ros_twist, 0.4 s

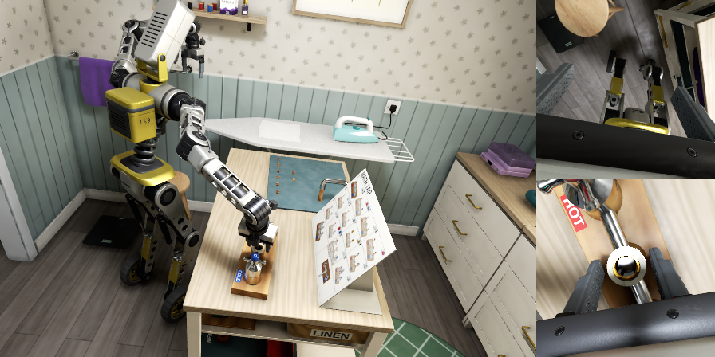R -101 -696 84, 34 12 -93, 32 -95 0, 52. L 378 143 358, 0 0 -100, 0 -100 0, 110. Base. Camera -780 -1144 852, 71 47 -53, 60 -79 11

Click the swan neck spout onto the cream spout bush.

right_twist: {linear: {x: 0.000, y: 0.000, z: -0.001}, angular: {x: 0.00, y: 0.00, z: 0.00}}
right_gripper: {position: 0.056}
left_twist: {linear: {x: 0.000, y: 0.000, z: 0.000}, angular: {x: 0.00, y: 0.00, z: 0.00}}
left_gripper: {position: 0.110}
cmd_vel: {linear: {x: 0.000, y: 0.000}, angular: {z: 0.000}}
